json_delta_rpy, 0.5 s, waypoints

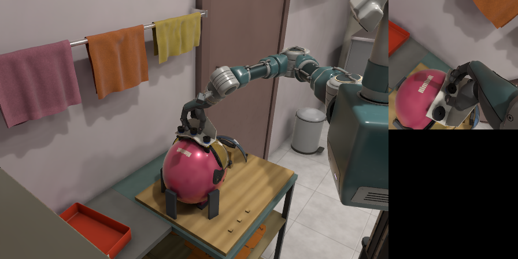R 492 -294 1096, 0 1 -100, 91 -42 0, 32, tips 15 24 124, 23 71 125, 6 71 125, -10 40 66, -22 39 59. Base. Camera 308 642 1639, 17 -85 -50, -98 -19 0

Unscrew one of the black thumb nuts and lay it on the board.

{"arm": {"position": {"x": 1.8, "y": 0.2, "z": 0.5}, "rotation": {"roll": -0.6, "pitch": 0.0, "yaw": -39.3}, "grip": 0.34, "thumb": {"thumb_x": 0.3, "thumb_y": 0.6, "thumb_z": 0.0}, "index": {"index_x": 0.0, "index_y": -0.1, "index_z": 0.0}, "middle": {"middle_x": 0.0, "middle_y": -0.3, "middle_z": -0.6}, "ring": {"ring_x": 0.0, "ring_y": -0.1, "ring_z": 0.0}, "little": {"little_x": 0.2, "little_y": 0.0, "little_z": 0.0}}, "base": {"forward": -0.1, "left": -0.1, "turn_left": 0.0}}
